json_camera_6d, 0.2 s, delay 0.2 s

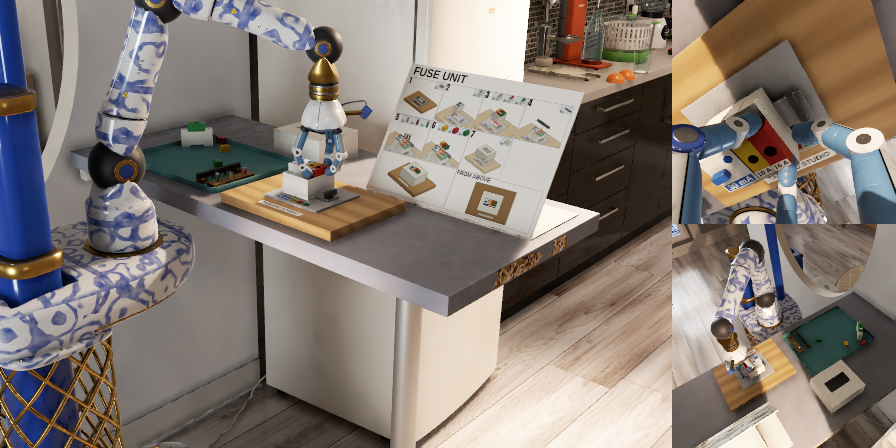R -26 -112 1695, -1 93 37, -24 36 -90, 36, tips 0 -30 146, 14 8 142, -26 19 146. Base. Camera 614, 1 -93 -37
{"arm": {"position": [-0.026, -0.112, 1.695], "rotation": [0.970, 0.100, -0.220, -0.242, 0.360, -0.901], "gripper": 0.036, "thumb": [0.000, -0.030, 0.146], "index": [0.014, 0.008, 0.142], "middle": [-0.026, 0.019, 0.146]}, "base": [0.000, 0.000, 0.000]}

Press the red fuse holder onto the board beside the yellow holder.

{"arm": {"position": [-0.026, -0.115, 1.693], "rotation": [0.971, 0.095, -0.219, -0.239, 0.354, -0.904], "gripper": 0.022, "thumb": [0.000, -0.025, 0.144], "index": [0.014, 0.008, 0.141], "middle": [-0.019, 0.013, 0.144]}, "base": [0.000, 0.000, 0.000]}
